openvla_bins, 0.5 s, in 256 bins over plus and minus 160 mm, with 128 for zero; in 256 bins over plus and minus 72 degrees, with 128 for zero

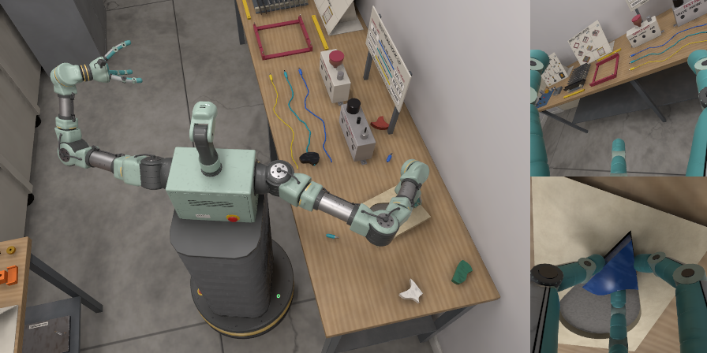R 544 111 1704, 9 54 84, 26 80 -54, 35, tips 0 -25 147, 22 12 146, -22 12 146. L -501 -418 1624, 87 -27 41, 44 79 -43, 142, tips 0 82 147, 71 -41 147, -71 -41 147. Base. Camera 1575, -5 -52 -85

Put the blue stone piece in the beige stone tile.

131 127 130 128 128 128 35 128 124 130 132 132 130 123 132 130 128 128 128 128 128 128 255 128 128 128 128 128 128 128 128 128 128 128 128
